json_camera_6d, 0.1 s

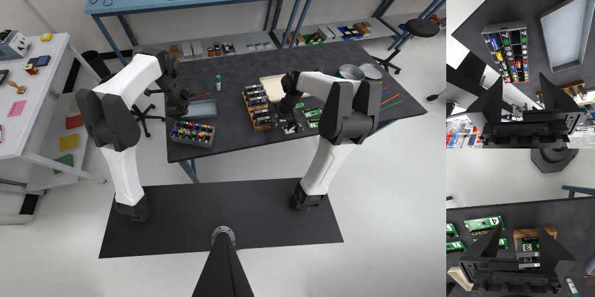R 277 -94 718, -1 44 90, -100 2 -2, 75. L -191 -160 677, 33 48 82, 21 -88 43, 75. Camera 685, 0 -44 -90
{"right": {"position": [0.277, -0.094, 0.718], "rotation": [0.026, 0.896, -0.444, -1.000, 0.020, -0.017], "gripper": 0.075}, "left": {"position": [-0.191, -0.160, 0.677], "rotation": [-0.920, -0.035, 0.391, 0.215, -0.879, 0.426], "gripper": 0.075}}

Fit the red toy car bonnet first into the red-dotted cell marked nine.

{"right": {"position": [0.277, -0.094, 0.718], "rotation": [0.026, 0.896, -0.444, -1.000, 0.020, -0.017], "gripper": 0.075}, "left": {"position": [-0.191, -0.161, 0.676], "rotation": [-0.920, -0.035, 0.391, 0.214, -0.880, 0.425], "gripper": 0.075}}
